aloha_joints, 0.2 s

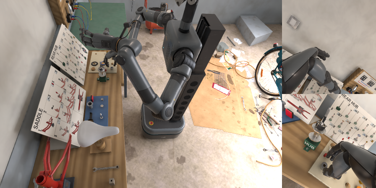R joints 54 66 -78 128 29 -66 87, 521 -103 860, -1 6 -100, 100 5 -1, 34, tips 17 22 123, 26 72 125, 6 73 124, -15 74 121. L joints 32 58 15 115 -105 57 -95, 549 168 1321, 39 -91 -16, -92 -38 -8, 96, tips 17 13 122, 29 -106 123, 6 -107 125, -18 -107 121. Torso joints 617. Base. Camera 404 876 1754, -9 -60 -79, -100 6 7
[0.564, 1.012, 0.256, 2.000, -1.839, 1.001, -1.666, 1.00, 0.017, 0.013, 0.122, 0.029, -0.106, 0.123, 0.006, -0.107, 0.125, -0.018, -0.107, 0.121, 0.950, 1.148, -1.354, 2.235, 0.510, -1.145, 1.519, 0.35, 0.017, 0.022, 0.123, 0.026, 0.072, 0.125, 0.006, 0.073, 0.124, -0.015, 0.074, 0.121, 0.617, 0.000, 0.000, 0.000]

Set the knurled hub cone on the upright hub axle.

[0.564, 1.011, 0.256, 1.999, -1.839, 1.001, -1.666, 1.00, 0.017, 0.013, 0.122, 0.029, -0.106, 0.124, 0.006, -0.107, 0.125, -0.018, -0.107, 0.121, 0.942, 1.137, -1.359, 2.224, 0.496, -1.142, 1.522, 0.38, 0.017, 0.020, 0.124, 0.026, 0.073, 0.125, 0.006, 0.074, 0.124, -0.015, 0.073, 0.121, 0.617, 0.000, 0.000, 0.000]
